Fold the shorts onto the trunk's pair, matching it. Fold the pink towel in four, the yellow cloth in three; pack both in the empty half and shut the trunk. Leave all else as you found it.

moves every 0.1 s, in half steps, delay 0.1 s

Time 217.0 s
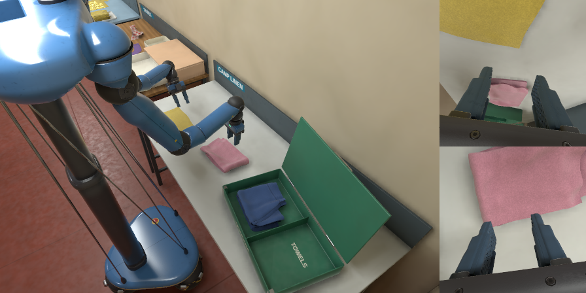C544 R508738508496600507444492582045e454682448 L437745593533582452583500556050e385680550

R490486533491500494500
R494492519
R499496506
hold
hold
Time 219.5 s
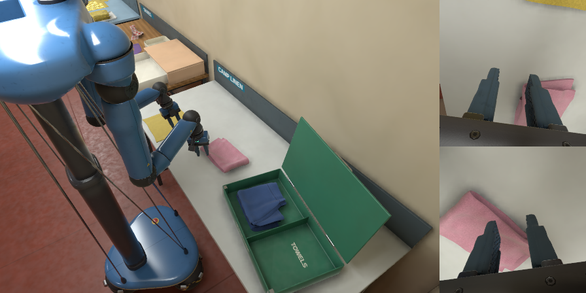C544 R470743488514599506401514498034e423691414 L433746543524597492583484553034e354689501

R462520483496472495500 L493514450511502504500
R464520485499474496500 L493514455511502504500
R468520487499474496500 L493516458510500503500
R469520489499476496500 L495516461508500501500
R472520489498480497500 L495514464508500504500
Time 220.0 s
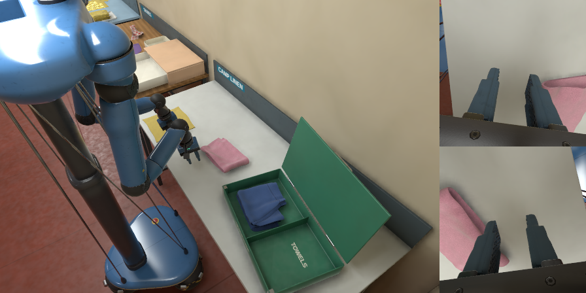C544 R460749483517598508406518470034e420689404 L431750529521598503584481551034e343687503

R473518490498480497500 L495512466508500504500
R475516494499480496500 L494512469507502502500
R477514492500484497500 L495512471506502501500
R486508495500490500500 L497508482503500500500
R496502498
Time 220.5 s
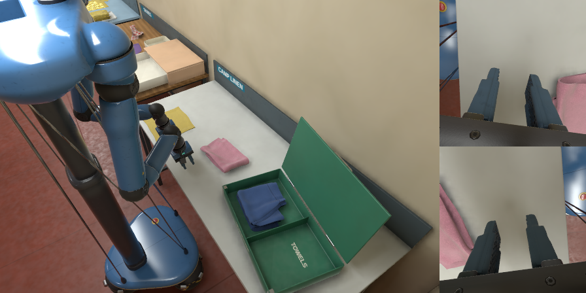C544 R452754481518598510414521453034e420688398 L430754520518598510585479549034e340687508

R500500500500500500500 L499500498500500500500
hold
hold
R500500500
B500503500
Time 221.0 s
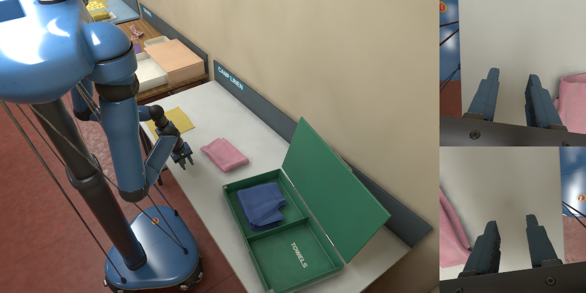C544 R452754480518598511415521452034e420688397 L430754519518598511585479549034e339687509

B500509500
B499517500
B499523500
B499530501
L496500505 B498535501
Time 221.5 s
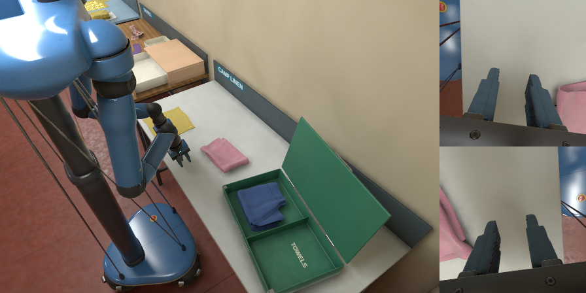C544 R447754487518598511415521452034e416688403 L425754526518598511585479548034e336687514

B498540501
B498544501
B498548501
B498551501
B498553501
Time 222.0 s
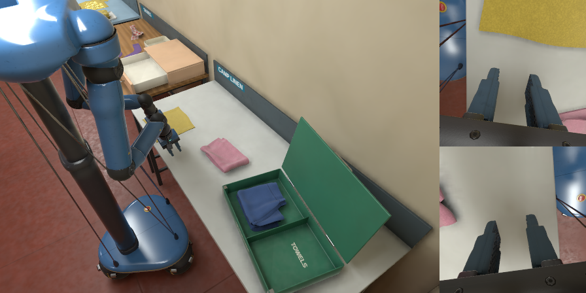C544 R433754506518598511415521452034e403688421 L410754546518598511585479549034e322687532

B498554501
B498554501
B498554501
B497552501
B498549501
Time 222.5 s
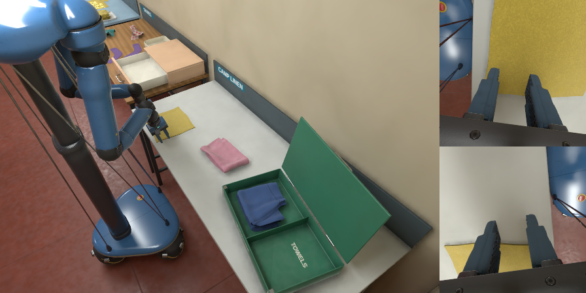C544 R415754531518598511415521451034e385688446 L392754570518598511584479549034e304687556

B498546500
B498543500
B498538501
B499532501
B499527501
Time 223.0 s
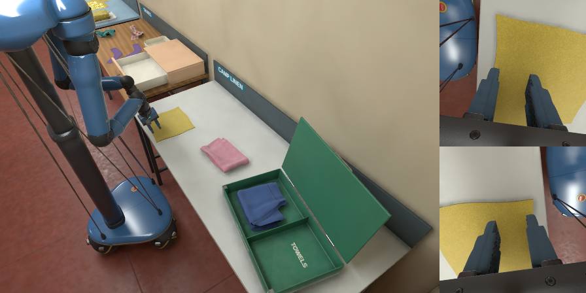C544 R400754551518598511415521451034e371688466 L378754590518598511584479549034e289687576

B499520500
B499513500
B500507500
hold
hold
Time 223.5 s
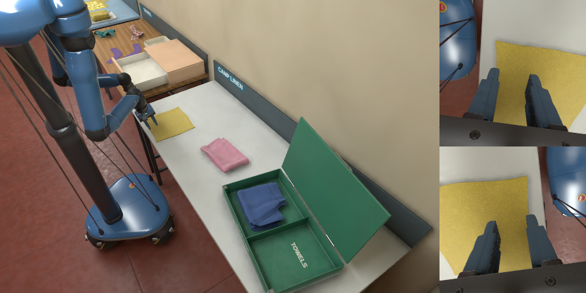C544 R395754557518598511415521451034e365688474 L373754596518598511584479549034e283687584

hold
hold
hold
R498502501 L498502501
R501514502498500504500 L503514498498500504500
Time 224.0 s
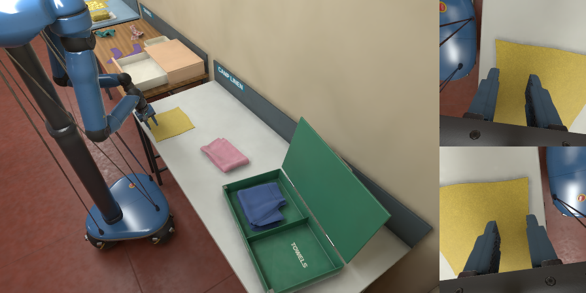C544 R396754557518598511415521451034e365688474 L373754596518598511584479549034e283687584

R506528501496500508500 L508528494496500508500
R507542500494502509500 L512540493494500509500
R504550499493502510500 L511550494493500510500
R503552500493500510500 L506552495491500512500
R500550500493500510500 L500552497493500510500
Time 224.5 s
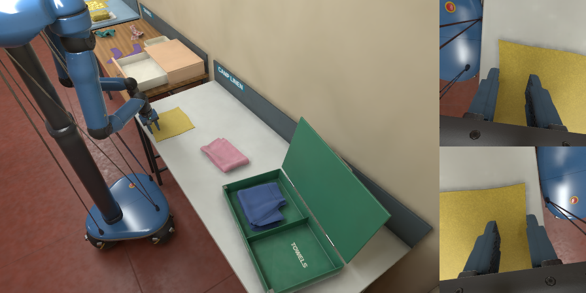C544 R397766557509599505414511451034e365689481 L375766594509599505586490550034e292689584

R500542500 L499544498
R497534500500500503500 L499534498498500501500
R499518498 L499518498
hold
R500500500
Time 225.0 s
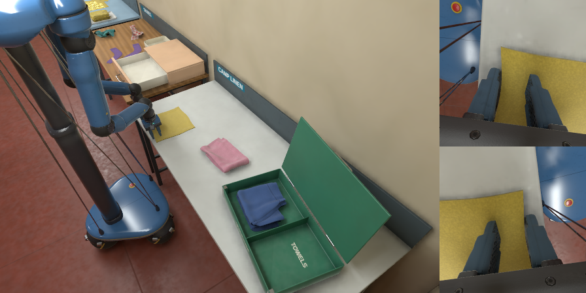C544 R397773557506600504413507451034e366690484 L375774594506600503586493551034e296690585

R500500500 L500500500
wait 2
R500500500 L500500500
R500502500 L500502500
R500504500 L500504500
L500504500
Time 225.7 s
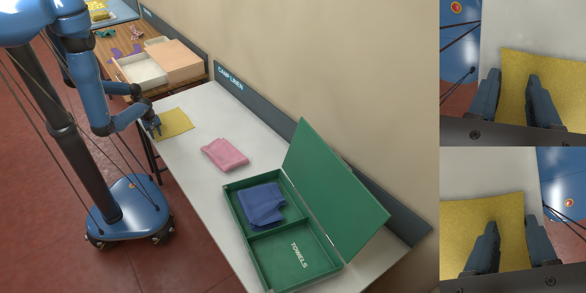C544 R397774557506600504413507451034e366690484 L375774594506600503586493550034e296690585

R500502500 L500504500
R500502500 L501504502
R500502500 L501504502
R500502500 L500504500
R500502500
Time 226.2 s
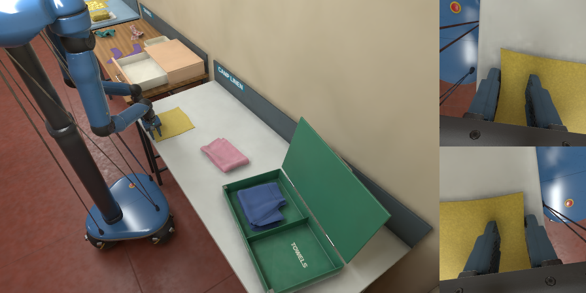C544 R397775557506600503413507451034e366690484 L375775594507600503586493551034e296690585

L499502498
R500502500
L500502500
R500502500 L500502500
hold
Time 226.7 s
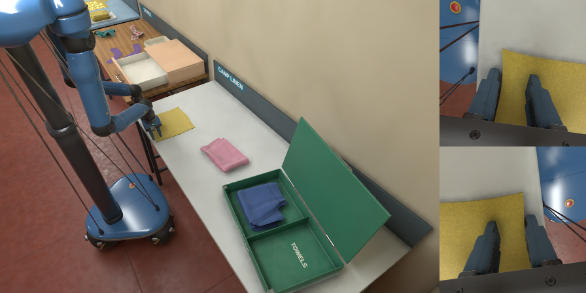C544 R397775557506600503413507451034e366690485 L375776594507600503586493550034e297690585

hold
R500500500500500500490 L500502500500500500490
R500500500500500500490 L500502500500500500490
R500502500500500500490 L500502500500500500490
hold
R501502502500500500494
L500504500500500503494
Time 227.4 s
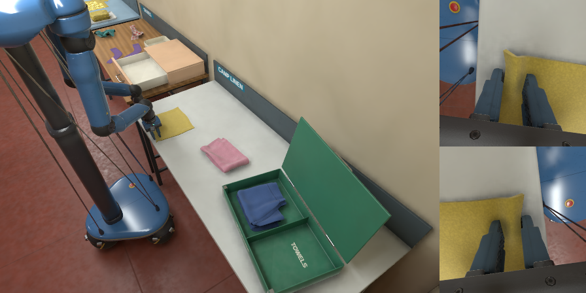C544 R397775557506600503413507451024e366690485 L375776594507600503586492551025e297690585

R500502500
hold
L499504498500500500500
R500504500 L497504500
hold
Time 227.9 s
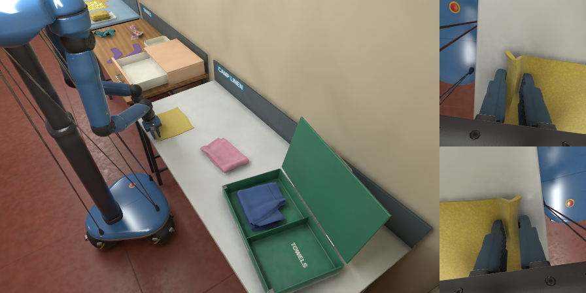C544 R397776557506600504413507451019e366690485 L376776594507600504586492551019e297690585

hold
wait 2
R499502498498500501490 L497504500498500501490
R499502498500500500490 L497504500498500501490
R500504500500500500490 L497504500501500502490
hold
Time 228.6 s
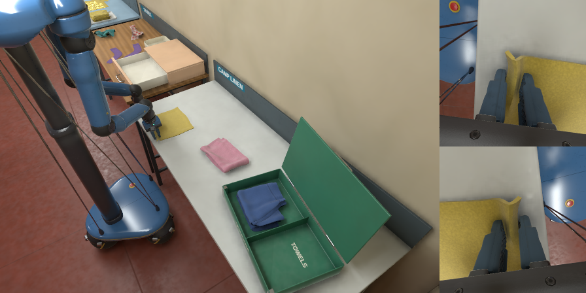C544 R397776557507600504413508451019e366690485 L376776594507600503586492551019e297690585

R499504496498500501495 L497506500498500501492
R499504496498500501495 L497504500498500501495
R499504498498500501495 L497504500500500503495
L497506500500500503495
hold
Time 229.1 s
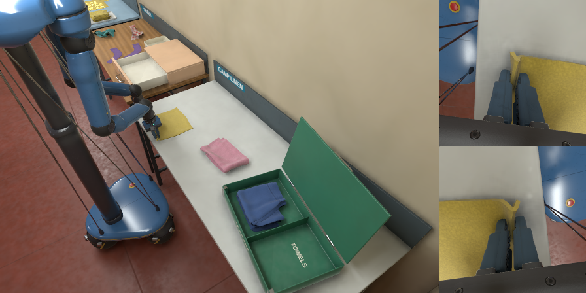C544 R397775558506600504413508451007e366690485 L376776594507600503586493551009e297690585

R499504496 L496504501
hold
L497506500500500500500
R499504498498500501490
hold
hold
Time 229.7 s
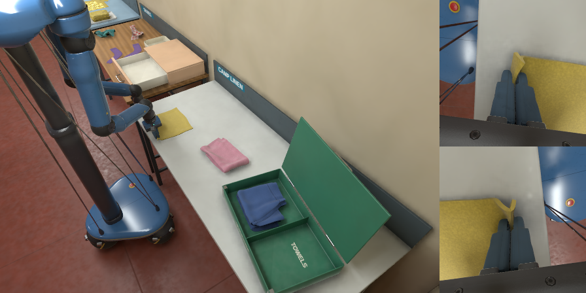C544 R397775557506600504413507451005e366690485 L376776594507600504586492551005e297690585

L497504500
hold
hold
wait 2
R500494497 L498496501500500503500
R500486497497500502500 L498486501498500504500
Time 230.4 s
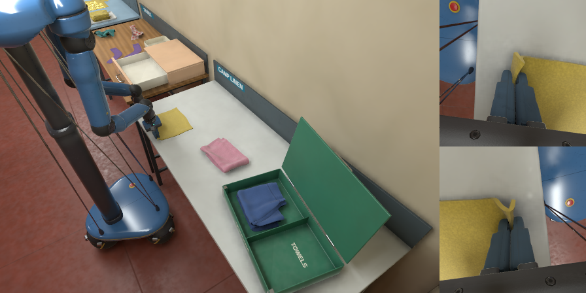C544 R397775557506600504413507451005e366690485 L376776594507600504586492551005e297690585

R503480500 L501480502498500504500
R504478502497500502500 L504478502498500504500
R504478502498502504500 L505476504498500504500
R506476505498502504500 L506476505499500506500
R509472506494500509500 L509474506497500510500
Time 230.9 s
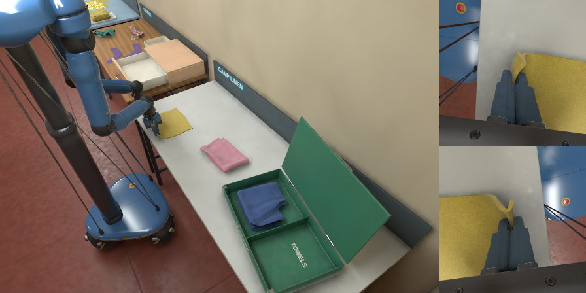C544 R398769558503600502413503451004e366690486 L376769595502600501586497551005e298690585

R513470508492500513500 L513470508492500513500
R517472510491500514500 L518470511491500514500
R521474512489500516500 L521472512492500516500
R522482513489500516500 L522482513490500517500
R522490513489500516500 L522492513489500518500
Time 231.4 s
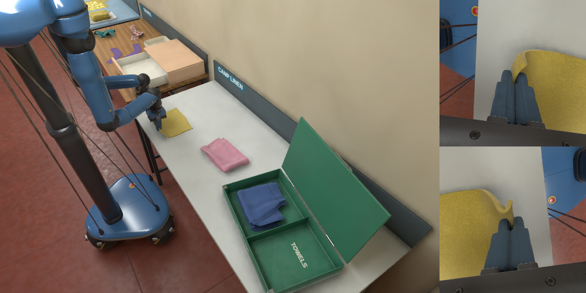C544 R402762560491599495413489451004e369691493 L381762597490599495586511551005e307691585

R521498512490500517500 L522498513490500517500
R522502513489500518500 L522502513490500517500
R522506513489500518500 L522504513490500517500
R522506513489500516500 L522506513490500517500
R521508512491500514500 L521508512492500516500
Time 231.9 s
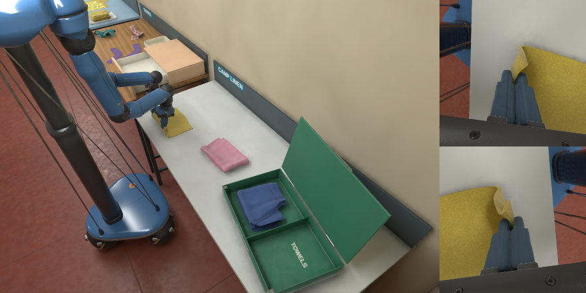C544 R409762564474595485417470453004e378690507 L387763601474595485582530548005e325690590

R517510510492500513500 L518510511494500515500
R516512508492500513500 L514512509492500513500
R513514508494500512500 L513514508493500510500
R513516508493500510500 L513516508493500510500
R512516506494500509500 L513516508494500509500
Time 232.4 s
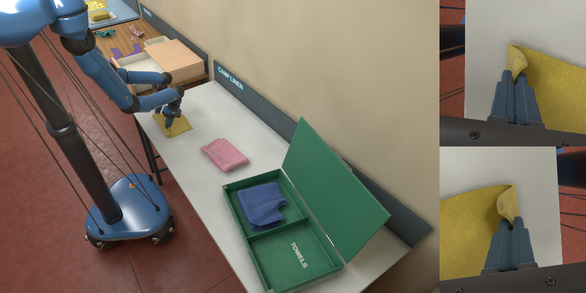C544 R413766567463590478421457456004e388686519 L392766604462590478577544546005e341685595

R512516506494500509500 L513516508494500509500
R509514506496500508500 L509516506496500508500
R505508504498500504500
hold
hold
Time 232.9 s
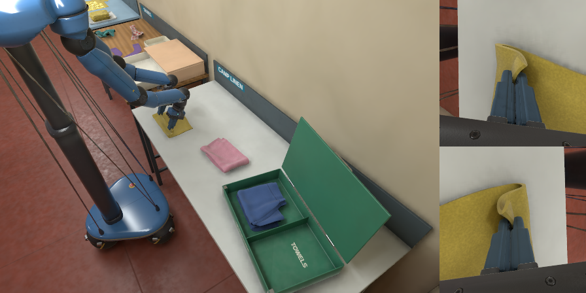C544 R416769568457587475424450458004e396682527 L394770605456586475574550544005e353679599

hold
L500500500498500501500
R500500500498500501529 L500500500498500501529
R503504500 L501502502
R503506500500500500500 L501506502
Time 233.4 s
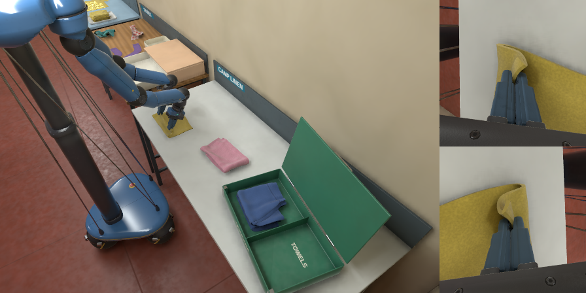C544 R415769568457587475424450458004e396682528 L394770605456586475574551544008e354679599

L501504502
R500500500 L500502500
hold
R500500500
hold
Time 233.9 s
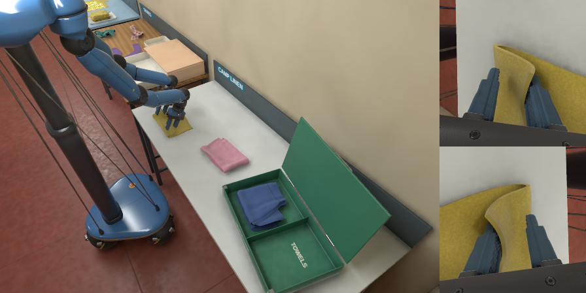C544 R416770568457587475424450458033e397681528 L394771605456586475574551544034e355678600

hold
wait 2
R509498506502500496500 L509498506503500498500
R521498512504500495500 L522498513505500494500
R530498517504500492500 L530498517504500492500
R533496520506500488500 L534496519506500491500
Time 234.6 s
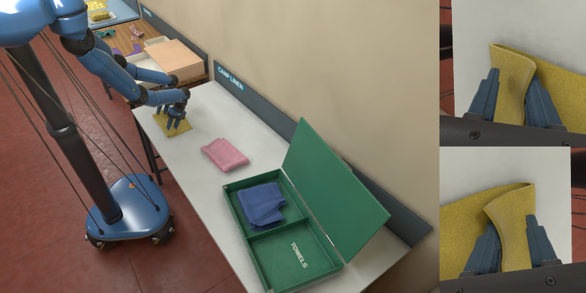C544 R418770569459588476423452457033e398681529 L396771606458588476575548545034e356677600

R537490522509500486500 L540490523509500486500
R541484524511500482500 L540484523511500482500
R540482523512500479500 L540482523512500479500
R536484521512500479500 L540484523512500479500
R534486519511500482500 L534488519511500482500
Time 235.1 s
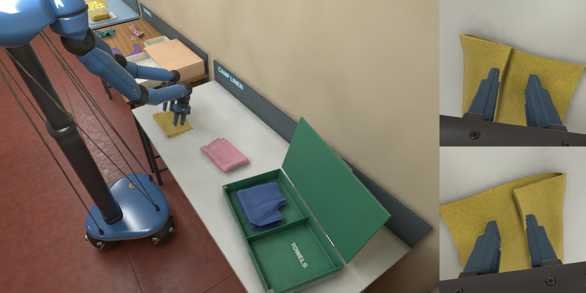C544 R429767576472595484417468454033e397681528 L407768613471594484581533548034e355678600

R532490519510500483500 L530490517510500483500
R526494515509500486500 L526492515508500484500
R518494511507500490500 L518494511506500488500
R509494506502500493500 L510496507505500494500
R503498500
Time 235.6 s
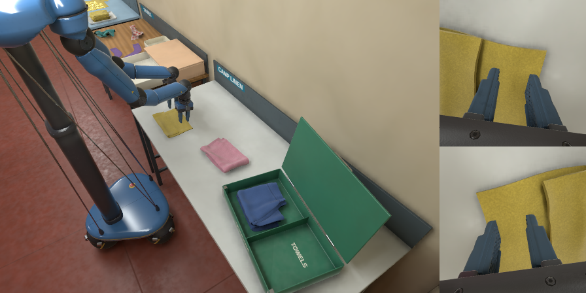C544 R437765580487599493414485452033e395683526 L415765617486599492585516550034e351680599

R500500500
hold
hold
hold
R514510502502500496500 L510512503502500496500
